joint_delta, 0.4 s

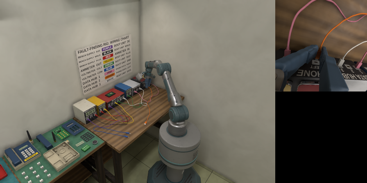R joints 33 46 65 8 73 -34, 606 -337 50, 0 15 -99, 2 99 15, 11. Torso joints 23. Base. Camera -512 1146 1087, 56 -66 -51, -77 -64 -1

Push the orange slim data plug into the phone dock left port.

R497512478500510505495 B500500500
